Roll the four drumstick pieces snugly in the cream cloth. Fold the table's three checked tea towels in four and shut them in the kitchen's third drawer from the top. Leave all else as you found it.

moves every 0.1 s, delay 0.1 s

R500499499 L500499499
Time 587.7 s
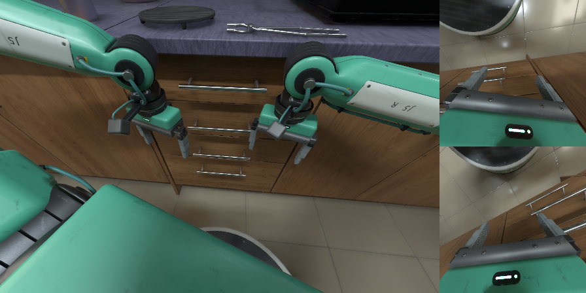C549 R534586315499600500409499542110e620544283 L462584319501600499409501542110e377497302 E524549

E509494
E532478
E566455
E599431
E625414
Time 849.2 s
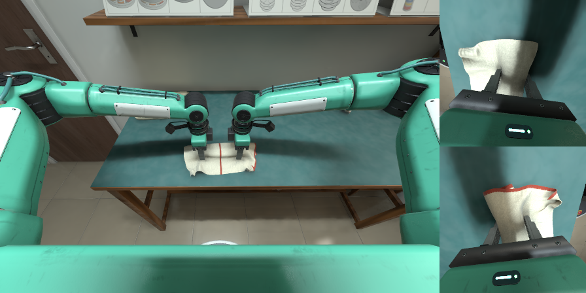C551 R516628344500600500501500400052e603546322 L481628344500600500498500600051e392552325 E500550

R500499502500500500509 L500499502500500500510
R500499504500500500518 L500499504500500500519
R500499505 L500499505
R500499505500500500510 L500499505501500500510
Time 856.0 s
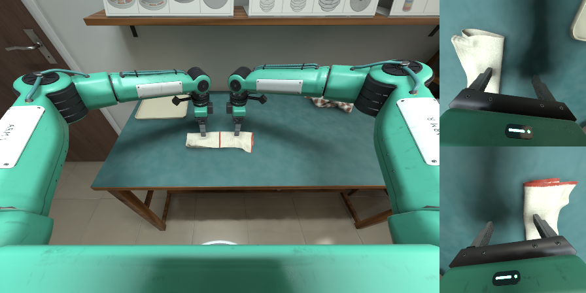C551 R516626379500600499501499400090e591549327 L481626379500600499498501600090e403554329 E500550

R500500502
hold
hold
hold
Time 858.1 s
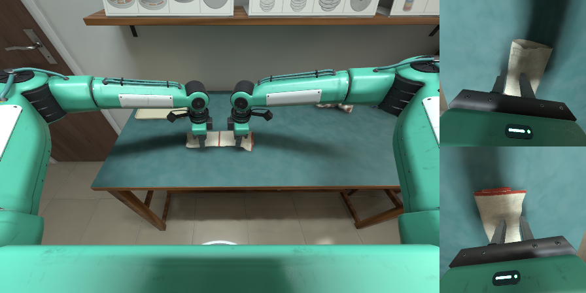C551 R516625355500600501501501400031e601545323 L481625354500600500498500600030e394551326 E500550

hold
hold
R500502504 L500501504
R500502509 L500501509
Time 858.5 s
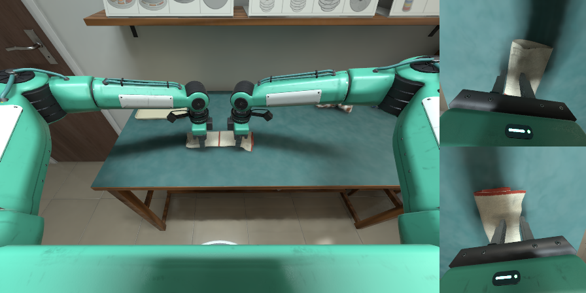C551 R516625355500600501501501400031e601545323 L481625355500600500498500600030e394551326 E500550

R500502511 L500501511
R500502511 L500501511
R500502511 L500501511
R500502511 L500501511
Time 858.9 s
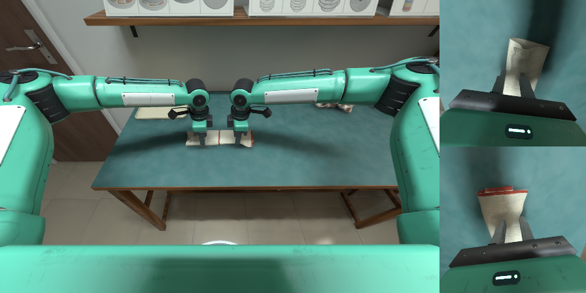C551 R516625360500600501501501400030e599546324 L481625359500600500498500600031e396552327 E500550

R500501510 L500501511
R500501510e493501503 L500501510
L500500506
R500501502 L500500502
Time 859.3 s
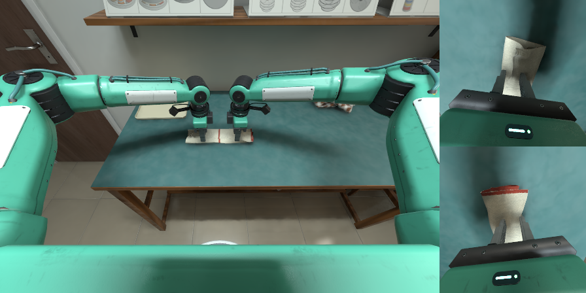C551 R516625364500600500501500400030e598546325 L481625364500600500498500600030e397552327 E500550

hold
hold
R501501505 L500500505
R501501509 L500500509
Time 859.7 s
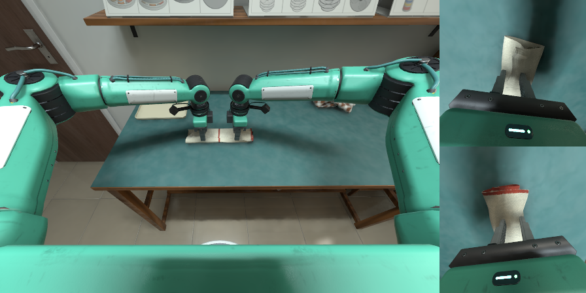C551 R516625364500600500501500400030e597546325 L481625364500600500498500600030e397553327 E500550

R500501512 L500500512
R500501512 L500500512
R500501512 L500500512
R500501512 L500501511
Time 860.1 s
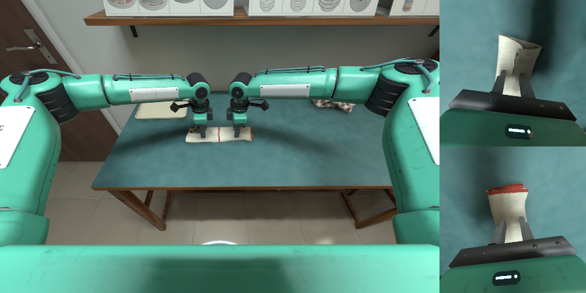C551 R516625369500600500501500400030e596547326 L481625369500600499498501600030e399553328 E500550

R500501512 L500501511e508499503
R500501511500500500497 L500501510500500500497e508498503
R501502506500500500496 L500501506500500500490e505501502
R501502502500500500490 L500501502501500500504e502503501
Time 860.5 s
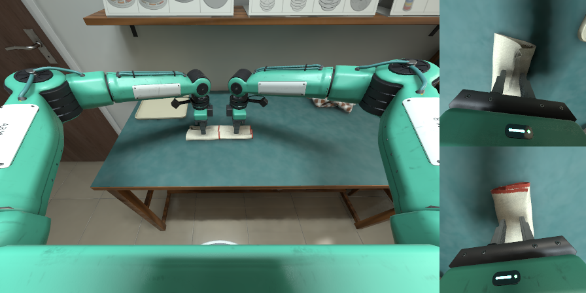C551 R516625374500600500501500400027e594548327 L481625374500600499498501600021e401553329 E500550

R501502500500500500503 L500501500501500500509
hold
hold
hold
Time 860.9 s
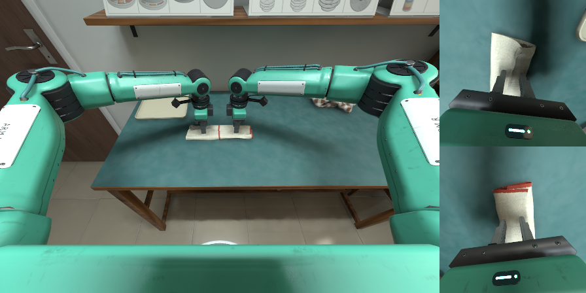C551 R516625375500600500501500400030e594548327 L481625374500600500498500600030e401553329 E500550

hold
hold
L500491499500501500510
L498483498500502499522
L491484498501501493500
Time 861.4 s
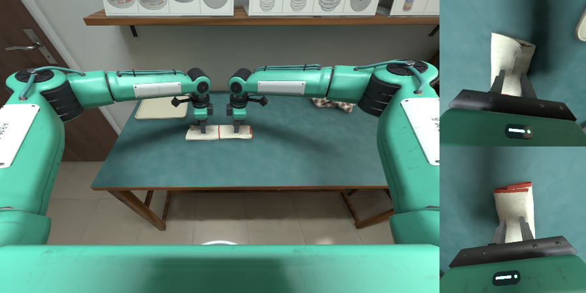C551 R516625374500600500501500400030e594548326 L481622374501600499500501600052e400551328 E500550

L482492498501500487512
L476498498501500483500
L477499498501500483512
L478499498500500483500
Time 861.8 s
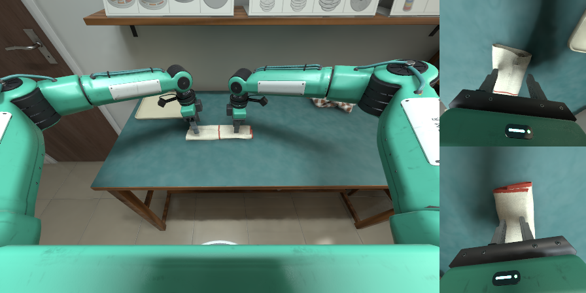C551 R516625374500600500501500400030e594548326 L473620373522598501500499600076e384556320 E500550

L479498498500500483512e466516477
L478499499500500483500e467516475
Re498500501 L478499498500500483512e471519476
L478499498500500483500e473519475
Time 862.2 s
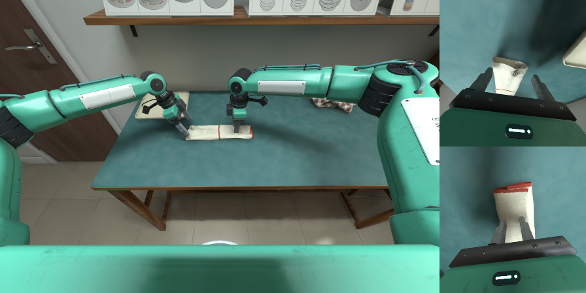C551 R516625374500600500501500400030e594548326 L463620373546589500500500600100e369563310 E500550

L479499498501500483504
L483504498501500485500
L488508498500500486504
L491511498500500487500
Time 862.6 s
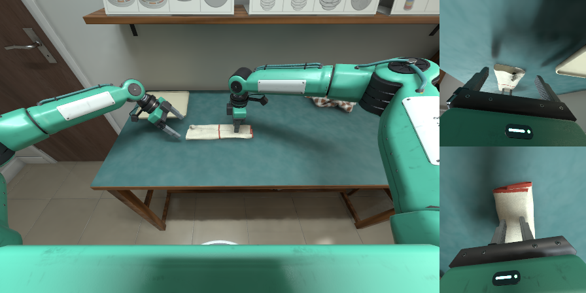C551 R516624374500600500501500400030e594547326 L456621372565576500500500600108e361570301 E500550

L493511498500500488500
L495506498500500492500
L499502499
hold
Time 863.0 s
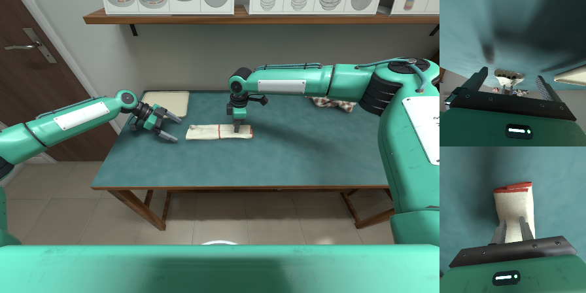C551 R517625374500600500501500400030e594547326 L454624372574568500499500600108e359576297 E500550

hold
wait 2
L502499499
hold
hold
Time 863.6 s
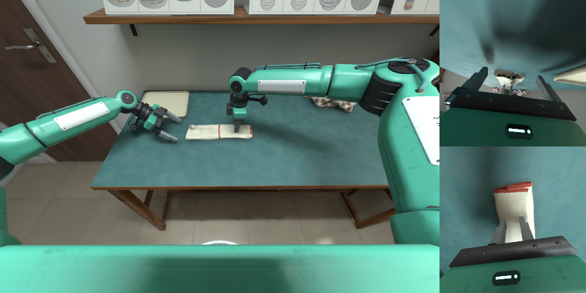C551 R516625374500600500501500400030e594547326 L454624372573568500499500600108e359576297 E500550

hold
R500492498500500500510 L506491499500500507492
R502483498500501501522 L511484500500500514482
R512484498501501508500 L515483500500500516500e515475521
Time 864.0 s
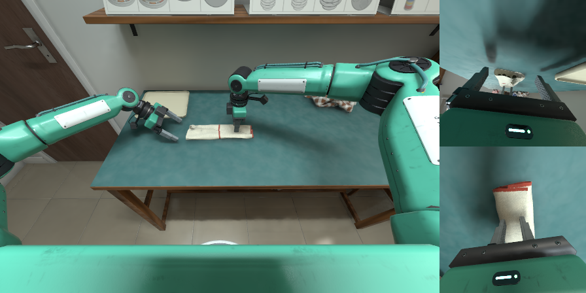C551 R517621374500600499501499400052e595546326 L456621372567574500500500600090e361572300 E500550

R523492498500500515513 L516491499500500515490e517479521
R529498498500500518500 L517494500500500514500e519480522
R529499499500500518512 L517496500500500514490e521484522
R527498498500500518500 L516494500500500515500
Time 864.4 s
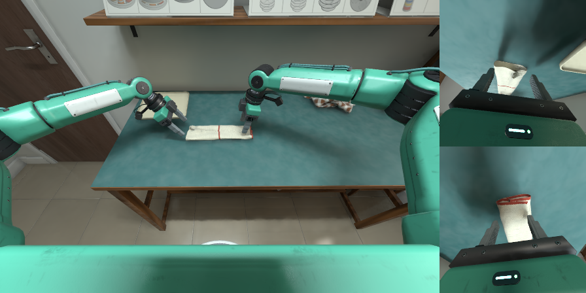C551 R527620374477597500500500400077e613551317 L462619372549587500500500600070e367564308 E500550

R527496498500500518511 L516494500500500514490
R528499498500500518500 L515496499500500514500
R528498499500500519512 L516495500500500514490
R528498498500500519500 L516494500500500515500
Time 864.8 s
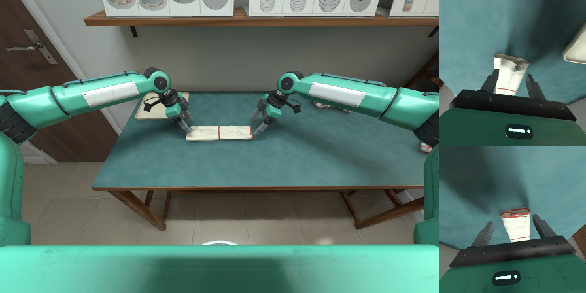C551 R538620373452588500500500400100e629561305 L469618373530595500500500600050e377558316 E500550

R527499498499500518504e523518476 L516495500499500514490
R524504498499500517500 L517497499499500513500e534485519
R520509497500500517504 L518499499500500512490e535487518
R519512496500500517500 L520499499500500512500e537488517
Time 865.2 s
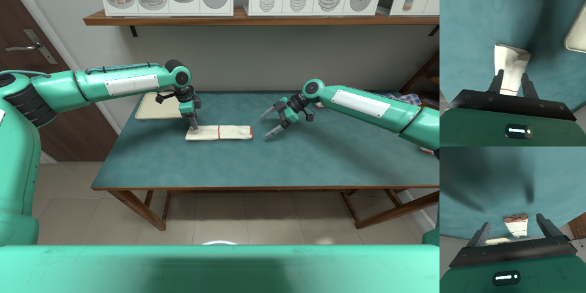C551 R548622372431572500500500400108e637568295 L476616373511599500500500600030e391551324 E500550

R517510497500500515500 L519499499500500511500
R511506498500500510500 L512499499500500507500
hold
hold
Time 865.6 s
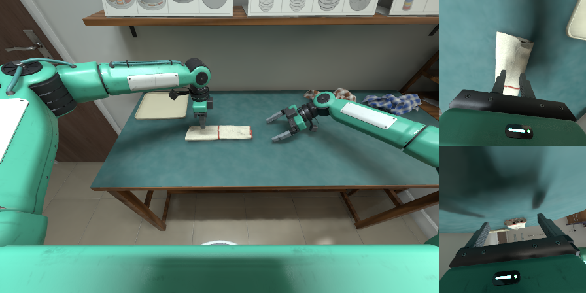C551 R553625372421561500500500400108e640574290 L481616373500600500500500600030e400548328 E500550

hold
hold
hold
L499500499
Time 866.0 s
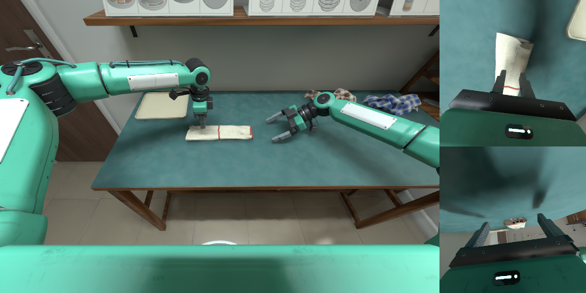C551 R553625372421561500500500400108e640574290 L481616373500600500500500600030e400548328 E500550

L498500499
hold
hold
hold
R493493499500500494491
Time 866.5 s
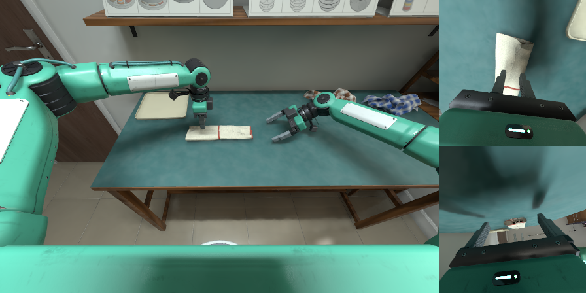C551 R553625372421561500500500400108e640574290 L481616373500600500500500600030e400548328 E500550

R487487498500500488482
R483483497501500485500
R484485497501500485489
R481490494500500485500 L499500495
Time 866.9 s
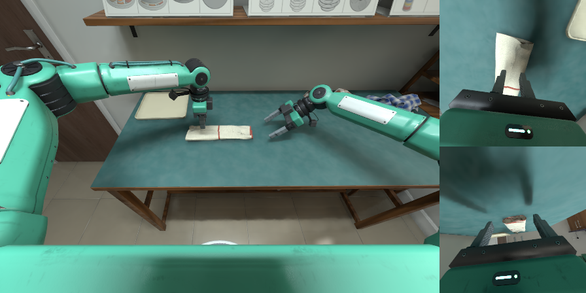C551 R548619371434575500500500400079e638567295 L481616373500600500500500600030e400548328 E500550

R476496491500500484488 L500501490
R473498490500500483500e480478524 L499502488
R473498490500499483488 L499501488
R474498490500499483500 L499501488500499500500
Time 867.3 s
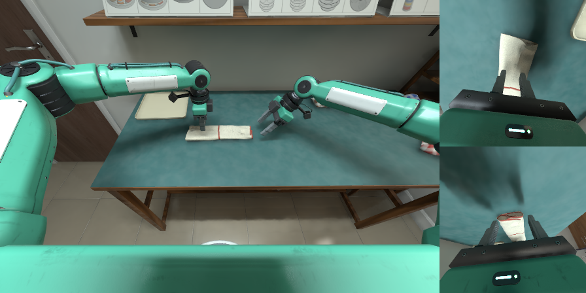C551 R539618368451587500500500400057e630558304 L481617369500600500500500600030e398548327 E500550

R474498489501500483488 L500501488
R474498489501500483500 L500502488
R473499489500500483488 L500502488
R473499490500500484500e458480526 L500502488
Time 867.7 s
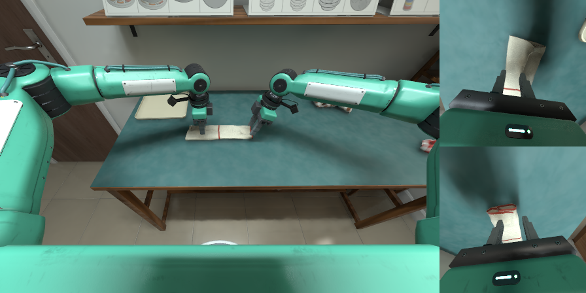C551 R528617364474596500501500400033e617550314 L481618364500600500499500600030e396548326 E500550

R475499491500500484500 L500502488
R482504493500499488500 L499505492
R488511495500500492500 L499509496
R492515497500500494500 L500511498e501505501
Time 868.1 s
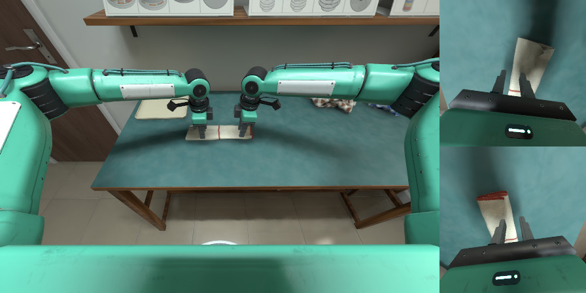C551 R519620361495600500501500400030e604545322 L481621361500600500499500600030e396550326 E500550

R493514498500500494500 L501511498e501505501
R495512498 L500510498e501506501
R498509498 L500508499e501506501
R500505499 L500504499e502503501
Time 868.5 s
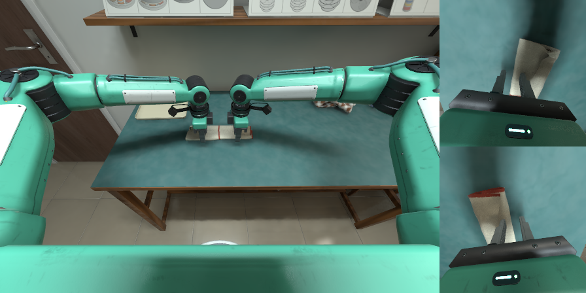C551 R516625361500600499501499400030e599546324 L481625360500600500499500600030e396552326 E500550

hold
L500501499
hold
hold
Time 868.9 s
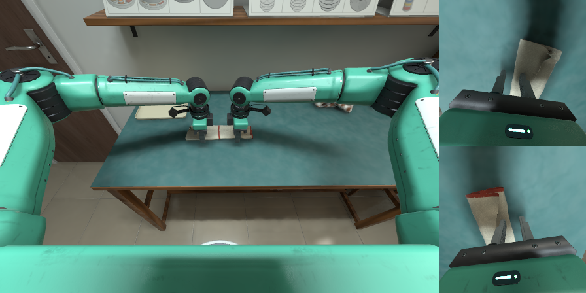C551 R516625361500600500501500400030e599547324 L481625361500600500499500600030e396551327 E500550

R500501506 L500501506
R500501513 L500501513
R500501516 L500501516
R500501516 L500501516
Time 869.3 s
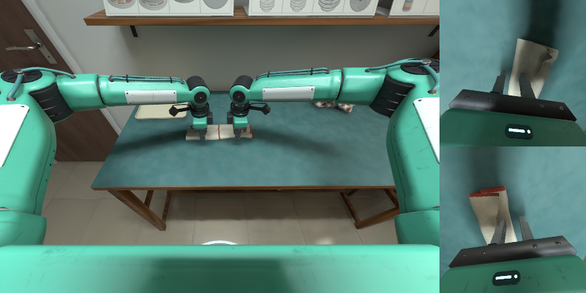C551 R516625365500600500501500400030e598547325 L481625364500600500499500600030e398552327 E500550

R501501516 L500501516
R501502515 L500501515
R501502509 L500501509
hold
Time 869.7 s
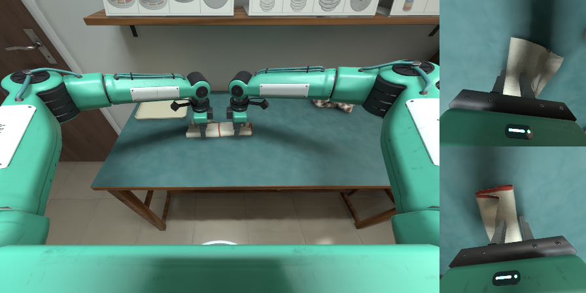C551 R516625371500600500501500400030e595548326 L481625371500600500499500600030e400553328 E500550

hold
R501501499
hold
R501501501 L501501501
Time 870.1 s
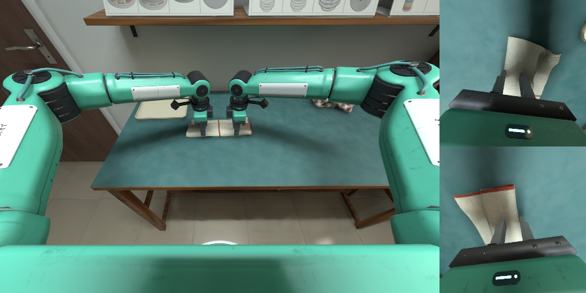C551 R516625371500600500501500400030e595549326 L481625371500600500499500600030e400553328 E500550

R501501507e495501502 L500501507
R500501513e492502503 L500501513
R500500516500500500500e490503504 L500501516
R500501516e490505504 L500501516
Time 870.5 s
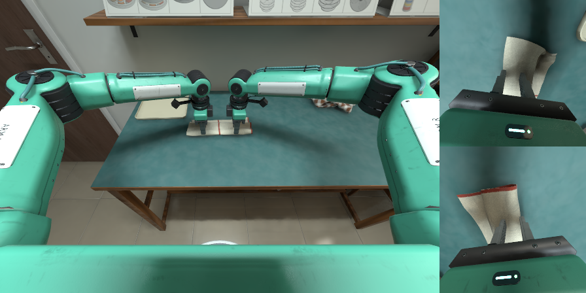C551 R516626375500600500501500400030e593549327 L481626375500600500499500600030e402553329 E500550

R500501516e489504504 L500501516
R501501514 L500501514
R501501508 L500501508500500500497
L500502503501499500496
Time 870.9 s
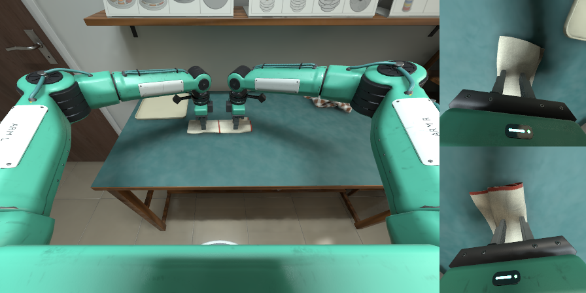C551 R516625382500600499501499400030e590549328 L481625381500600499499501600030e405554330 E500550

hold
L500502499501500500503
hold
hold
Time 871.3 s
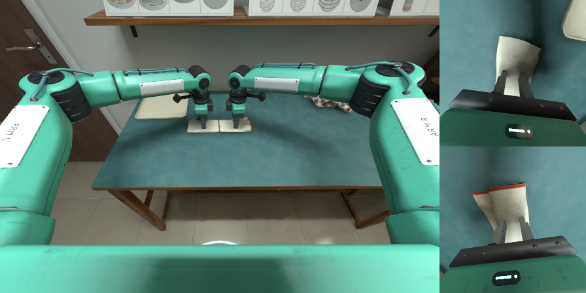C551 R516626382500600500501500400030e590549328 L481625382500600500499500600030e405554330 E500550

hold
R500501506 L500502506
R500501513 L500502512
R500501516 L500502515
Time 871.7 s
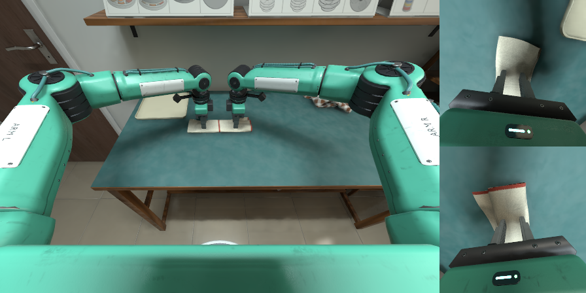C551 R516626384500600499501499400031e588550329 L481625383500600500499500600030e406555331 E500550

R500501515 L500502515e512503504
R500501515501500500497 L500502515e513501504
R500501515501500500490 L500502515
R501500509 L500501509
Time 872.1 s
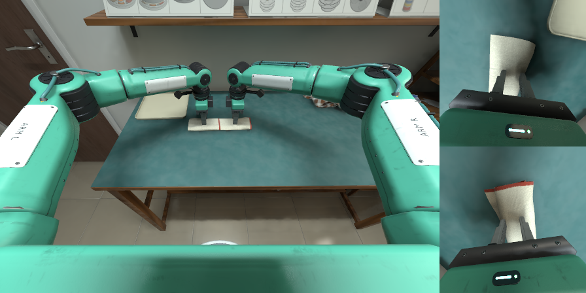C551 R516625390500600500501500400021e585552330 L481625390500600500499500600030e410554331 E500550

R501500503501500500509
hold
hold
hold
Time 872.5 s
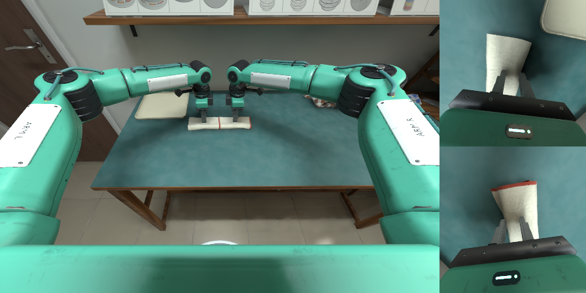C551 R516625392500600500501500400030e584552330 L481625391500600500499500600030e411554331 E500550

hold
R500494500 L500494500
R500488502500500500492 L500488503500500500490
R500489510499500500500 L500489511499500500490
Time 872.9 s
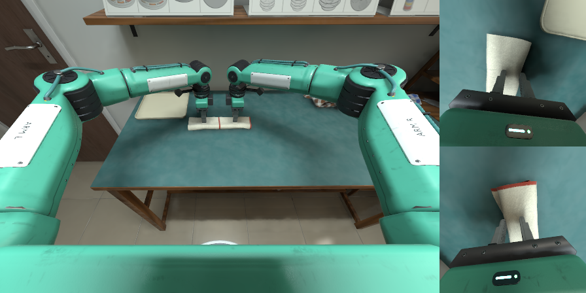C551 R516624392500600500501500400027e584551329 L481624391500600500499500600028e411554331 E500550

R500494518498500500492e480502504 L500495518499500500493
R500499523 L500500523498500500500
R499500522498500500500 L499500522498500500500
R500505513 L500504513
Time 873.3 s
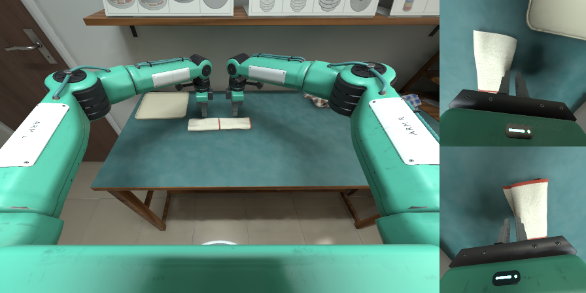C551 R516623400500600497501497400013e576553331 L481623400500600497498503600013e419556333 E500550

R500508504 L500509504500500500500
R500512499500500500500 L500513499499500500500
R500512498 L500512499
R500507499 L500507499
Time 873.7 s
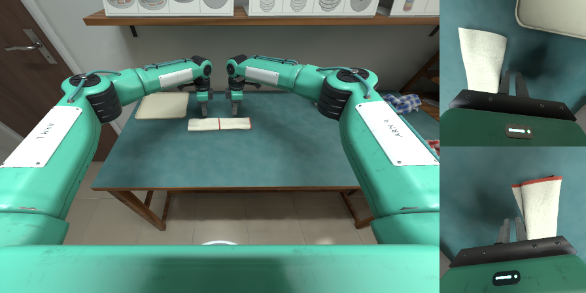C551 R516627402500600496501496400013e574556332 L481627402500600495499505600013e421559333 E500550

R501502499500500500500
L500499498
hold
R500499498
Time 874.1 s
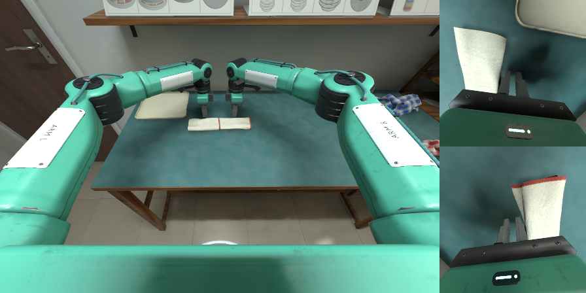C551 R516628402500600496501496400013e574556332 L481628402500600495499505600013e421559333 E500550

R500499495 L500499495
R500499491 L500499491
R500498489 L500499489
R500498489 L500499489e495498500
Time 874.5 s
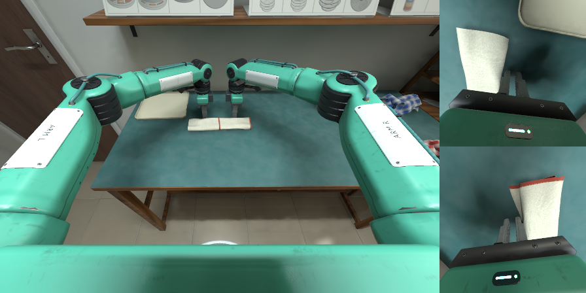C551 R516629400500600496501496400013e576556331 L481628400500600495499505600013e419559333 E500550

R500499489 L500499489e495498499
R500500489 L501499489e496499499
R500499489 L500499489
R501499489 L500499489
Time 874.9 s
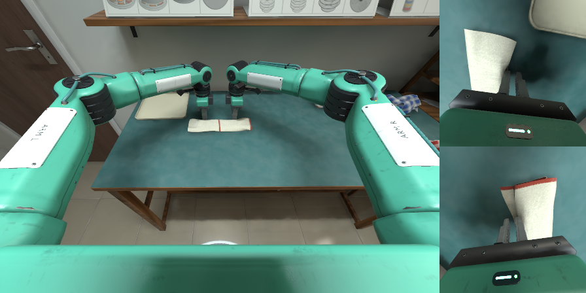C551 R516629396500600496501496400013e580555331 L481629396500600496499504600013e415558332 E500550

R501500488 L500499489
R500499489 L500499489
R500499493 L500499493
hold
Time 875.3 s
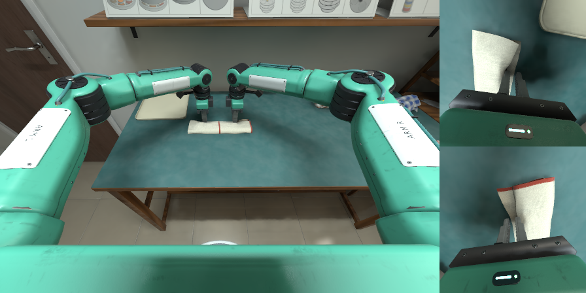C551 R516629392500600496501496400013e583555330 L481629392500600496499504600013e412558332 E500550

hold
L500499498
hold
R500499498
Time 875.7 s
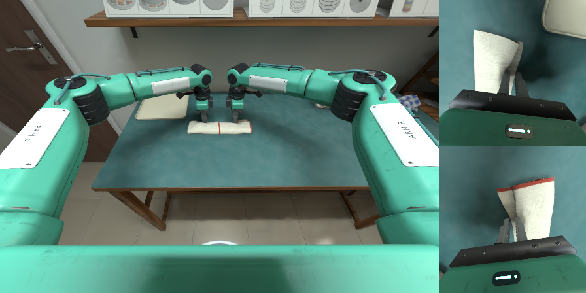C551 R516629392500600496501496400013e583555330 L481629391500600495499505600013e412558332 E500550

hold
R500499498499500500497 L500499499500500500497
R500499497498500500500 L500499497498500500500
R500499496497500500500 L500499495496500500500
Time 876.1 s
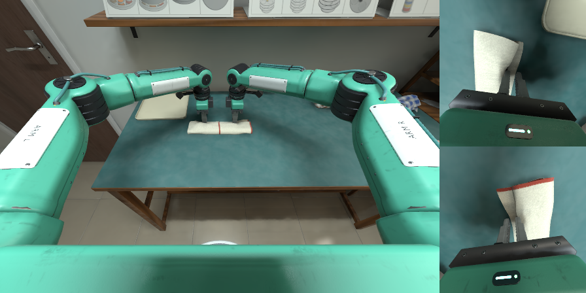C551 R516629391500600495501495400010e582555330 L481629391500600495499505600009e413558332 E500550

R500499495496500500500 L500500495496500500500
R500499495496500500496 L500500495496500500497
R500500494496500500500 L500500495496500500500
R500500495496500500500 L500499495496500500500
